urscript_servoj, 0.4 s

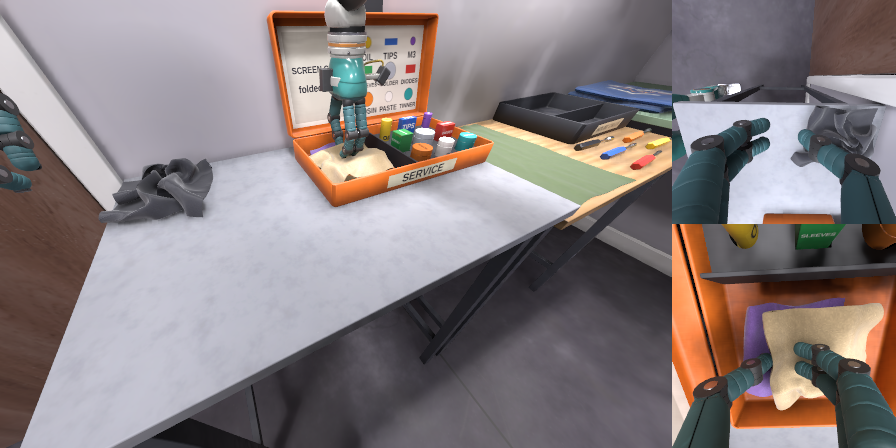R joints 99 44 -114 62 -62 60 27, 580 -239 41, 1 0 -100, -100 -3 -1, 22, tips 0 -20 146, 12 18 147, -12 19 147. L joints 109 53 -107 92 -71 66 53, 493 166 125, 0 0 -100, 100 -1 0, 30, tips 0 24 145, 12 -23 146, -12 -23 147. Torso joints 485. Base. Head -25 42. Camera 184 -35 228, 67 -31 -67, -42 -91 0
servoj([1.7233, 0.7674, -1.9979, 1.0864, -1.0742, 1.0552, 0.4727]) # right
rq_move(211) # right
set_thumb([0.000, -0.020, 0.146]) # right
set_index([0.012, 0.018, 0.147]) # right
set_middle([-0.012, 0.019, 0.147]) # right
servoj([1.8939, 0.9279, -1.8636, 1.6102, -1.2355, 1.1477, 0.9187]) # left
rq_move(195) # left
set_thumb([0.000, 0.024, 0.145]) # left
set_index([0.012, -0.023, 0.146]) # left
set_middle([-0.012, -0.023, 0.147]) # left
set_torso([0.485])
set_base([0.000, 0.000, 0.0000])
set_head([-0.4367, 0.7336])

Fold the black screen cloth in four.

servoj([1.7179, 0.7592, -1.9933, 1.0636, -1.0700, 1.0628, 0.4605]) # right
rq_move(205) # right
set_thumb([0.000, -0.022, 0.146]) # right
set_index([0.012, 0.020, 0.147]) # right
set_middle([-0.012, 0.020, 0.147]) # right
rq_move(194) # left
set_head([-0.4350, 0.7336])
